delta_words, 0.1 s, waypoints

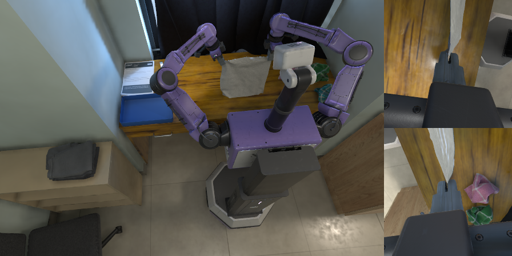R 376 872 878, 6 100 0, -8 1 100, 2. L 122 872 856, 42 91 3, 8 -1 -100, 2. Base. Camera 1179, -4 88 47, 100 4 0

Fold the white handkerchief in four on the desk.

R left 3 down 13 away 58 tipaway 0 close 2 L left 4 down 13 away 59 tipaway 0 close 2 B500500500
